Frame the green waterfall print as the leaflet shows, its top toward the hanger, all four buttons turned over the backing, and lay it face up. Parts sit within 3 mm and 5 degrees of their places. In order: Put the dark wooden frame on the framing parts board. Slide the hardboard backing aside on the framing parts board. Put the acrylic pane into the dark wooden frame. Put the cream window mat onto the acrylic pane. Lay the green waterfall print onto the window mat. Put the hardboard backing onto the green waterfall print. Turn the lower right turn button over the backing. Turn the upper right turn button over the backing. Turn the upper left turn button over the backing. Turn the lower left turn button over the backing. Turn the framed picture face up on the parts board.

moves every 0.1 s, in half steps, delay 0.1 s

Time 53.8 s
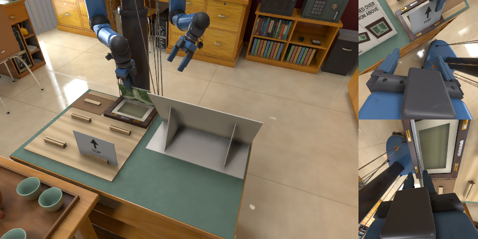C541 R450663488508597521465522409030e408612546 L502641504451583473451500587094e504613592

R499502497
R494508484
R489514469
R486522457
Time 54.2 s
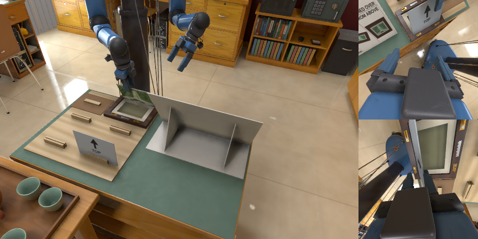C541 R449665485508597521465523409030e409611544 L502641504451583473451500587094e504613592

R483528454
R484532456
R485536463
R487536469
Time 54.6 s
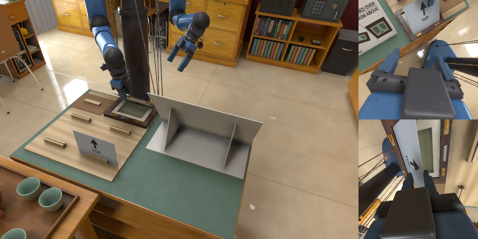C541 R445672475508597522465523409030e410609536 L502641503451583473451500587094e504613592

R490536472
R491540476
R493540480
R494536484
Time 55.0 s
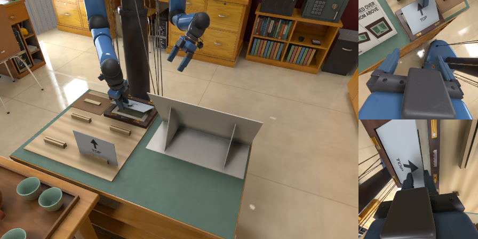C541 R443681470508597521465523409030e411607530 L502641503451583473451500587094e504613592

R495530487
R495516487
R496500485
R496478490
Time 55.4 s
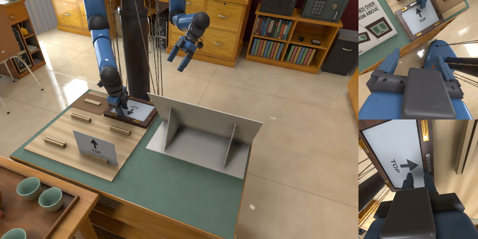C541 R442685466508597521465523409030e412606527 L502641503451583473451500587094e504613592

R498462495
R498472499
hold
hold
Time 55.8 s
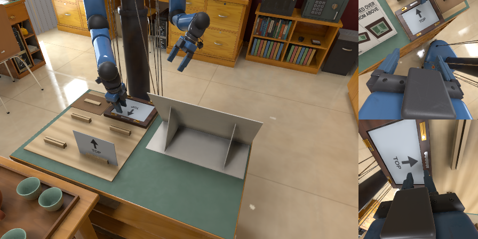C541 R442680466508597521465522409030e412606528 L502641504451583473451500587094e504613592

hold
R481498509497498501500
R458498521494498504500
R436500533491500505500
R418502543490500504516
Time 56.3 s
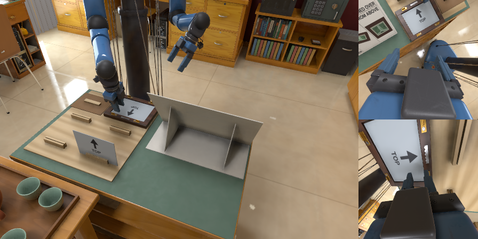C541 R436680469506598518466519408030e408609536 L502641503451583473451500587094e504613592

R410506548488500503500
R407508550488500503500
R406510547490498504500
R408510548489498506500
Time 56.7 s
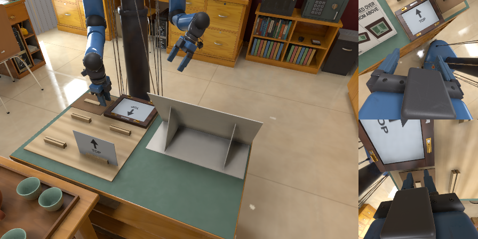C541 R415681480504600509465510407036e401613555 L502641504451583473451500587094e504613592

R414510544489500506500
R422510541491500505500
R442506530494500504500
R464504517495500502500
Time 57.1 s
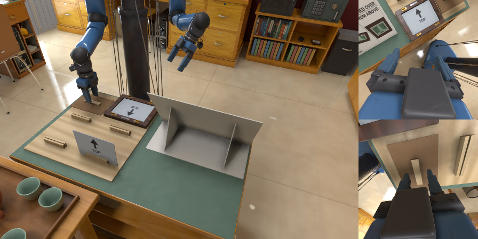C541 R397683489501600502466502406046e401612568 L502641504451583473451500587094e504613592

R483502508
hold
hold
R500518500
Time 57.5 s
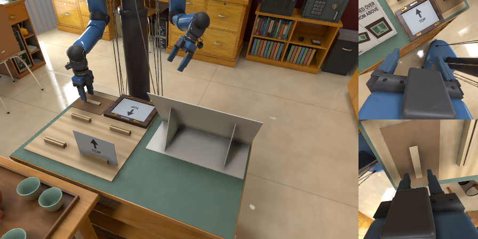C541 R394683491500600500466500406046e402612570 L502641503451583473451500587094e504613592

R497536501
R497538501
R498530499
R500516500501502503500
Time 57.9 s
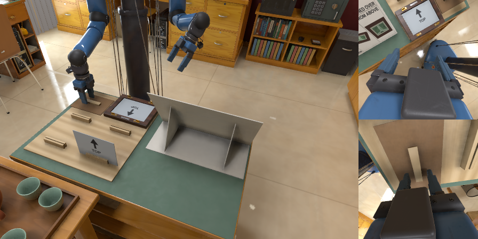C541 R394689491500600500466500406046e401612568 L502641504451583473451500587094e504613592

hold
R502500501500500500500
R500500500501500498460
R499500502500500500460
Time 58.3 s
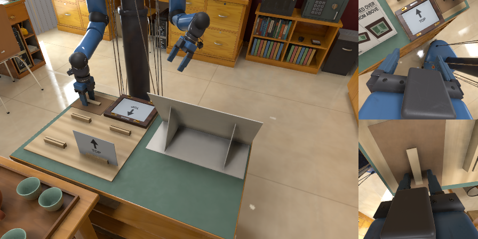C541 R394691491499600500465500406046e401613567 L502641504451583473451500587094e504613592

R499500502500500500460
R500500500500500500462
hold
hold
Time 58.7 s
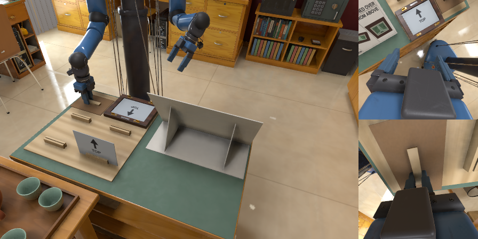C541 R394691491499600501465500406019e401613568 L502641504451583473451500587094e504613592

R500496500
R500478500
R503458499
R521462496501500498500
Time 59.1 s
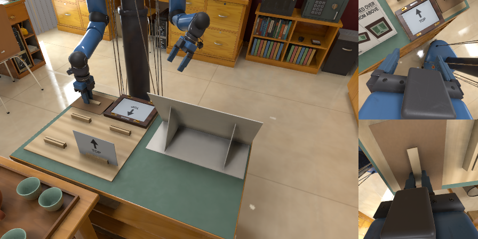C541 R394688491499600500465500406019e401612569 L502641503451583473451500587094e504613592

R543476492
R565478484499500497500
R582478481500500496500
R589480479502500496500
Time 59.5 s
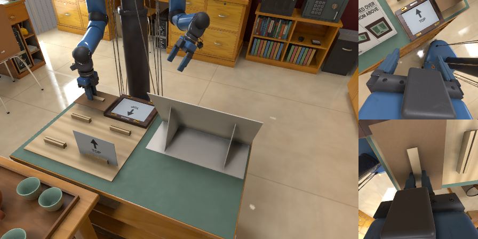C541 R405682488500600500465500406019e400613567 L502641504451583473451500587094e504613592

R594484479
R594488479502500496500
R594490479
R594492479502500496500
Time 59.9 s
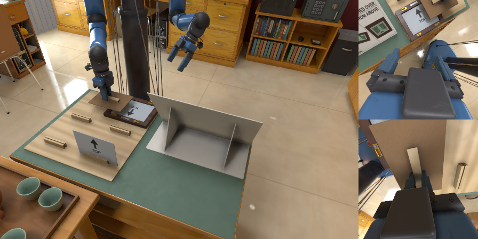C541 R425679484502600501465502406019e401613558 L502641503451583473451500587094e504613592

R594494479503500497500
R584496481503500497500
R570498484
R543508490
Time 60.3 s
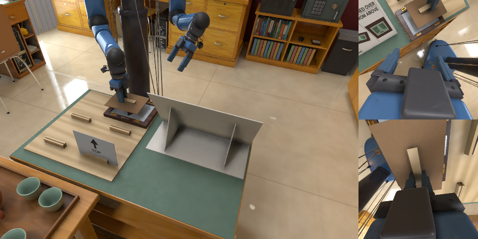C541 R445678479503600503465504406019e407612547 L502641503451583473451500587094e504613592

R517516496
R502514501
R498508499
hold
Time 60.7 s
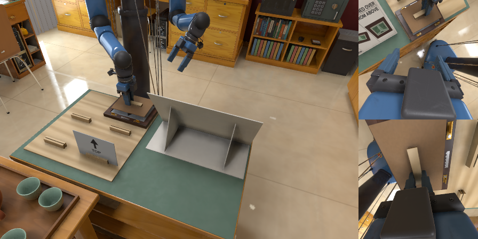C541 R449681479503600503465504406019e408611546 L502641503451583473451500587094e504613592

hold
hold
R499510502501500498500
R497520503
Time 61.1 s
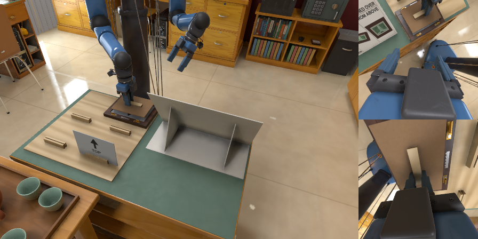C541 R449681478503600503465504406019e408611546 L502641503451583473451500587094e504613592

R497522501499500497500
R498518499
R494510498
R493502497
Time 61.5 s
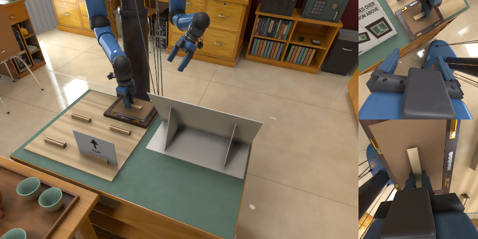C541 R448686478505600503465505406019e408611546 L502641503451583473451500587094e504613592

R494502498498500504500
R498504499496500505500
R500506500495500507500
R500506500
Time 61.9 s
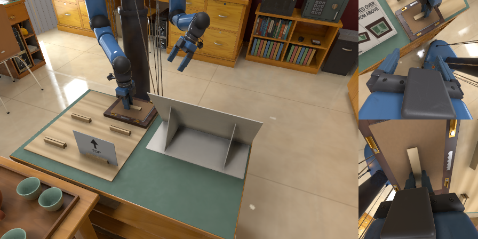C541 R447687478502600501465502406019e408611546 L502641504451583473451500587094e504613592

R500504500499500502500
R502504501499500502515
hold
hold
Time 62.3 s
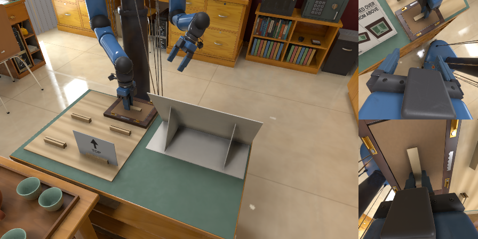C541 R447688478500600500465500406019e409611546 L502641504451583473451500587094e504613592

hold
hold
hold
R500498500500500500540
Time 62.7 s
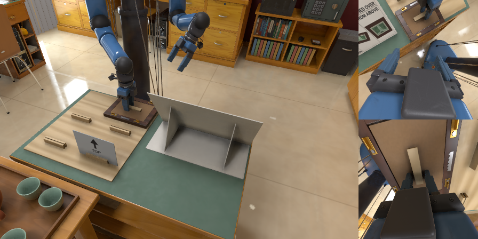C541 R447688478500600500465500406034e409611546 L502641504451583473451500587094e504613592

R499480502500500500540
R495464507501500498540
R479472528501500498532
R461490551
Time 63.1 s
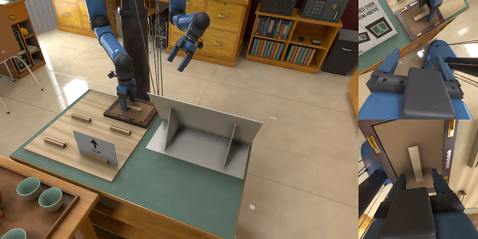C541 R447683479501600500465500406084e406612550 L502641503451583473451500587094e504613592

R457498555
R463500547
R472502534
R484502522
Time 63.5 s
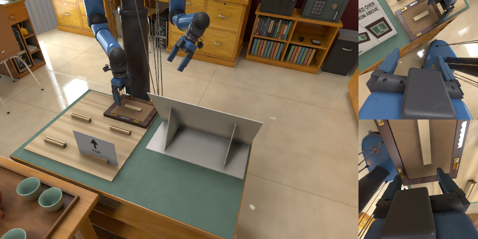C541 R438682491501600500465501406094e400613561 L502641504451583473451500587094e504613592

R494502508
hold
hold
hold
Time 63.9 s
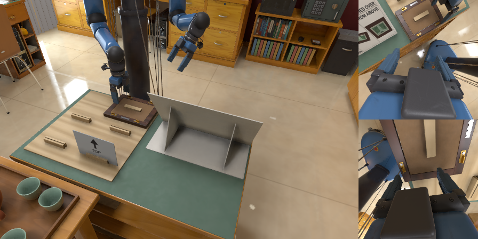C541 R437683492501600500465501406094e399613562 L502641503451583473451500587094e504613592

R497514501497500501500
R498526499
R496520490
R494506478
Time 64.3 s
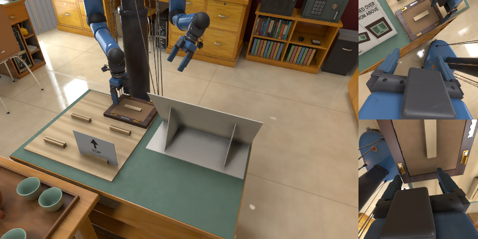C541 R436686492500600499465499406094e400613561 L502641504451583473451500587094e504613592

R496500474
R500498474
R505498478
R508498482
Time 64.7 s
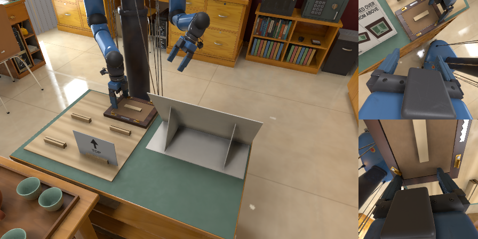C541 R436687487500600499465500406094e401613558 L502641503451583473451500587094e504613592

R511498485
R510498491
R503484497
R492472499
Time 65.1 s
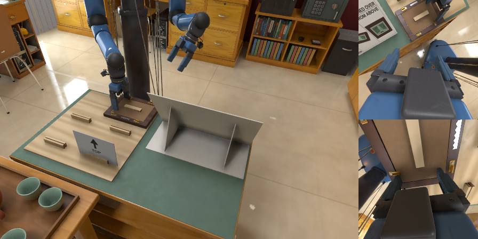C541 R438686484500600499465499406094e403613555 L502641503451583473451500587094e504613592

R478480484
R471494466
R471500457
R473504460
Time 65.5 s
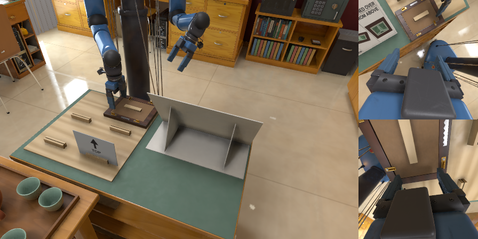C541 R434682480500600499465499406094e403613554 L502641504451583473451500587094e504613592

R485516478
R496524498
R503516512
R508504521
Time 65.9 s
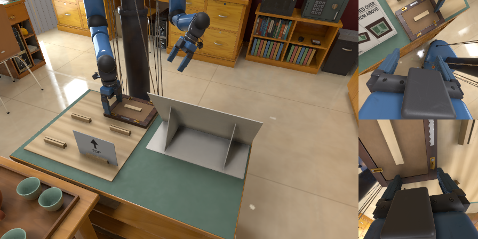C541 R430686475500600500465500406094e404612550 L502641503451583473451500587094e504613592

R512500523
R515500522
R518500514
R520500509
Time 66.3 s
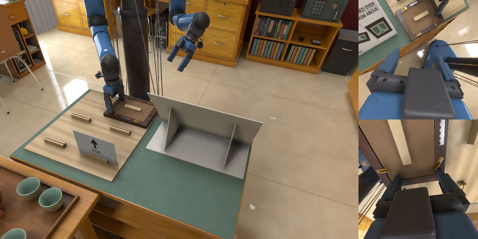C541 R433686480500600499465499406094e403613553 L502641503451583473451500587094e504613592

R518500503
R513496499
R504484500
R501472498500500500500
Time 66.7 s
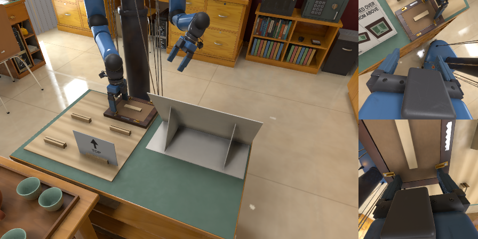C541 R436686481500600499465499406094e404613553 L502641503451583473451500587094e504613592

R524480484
R558494466
R576500454
R582500450
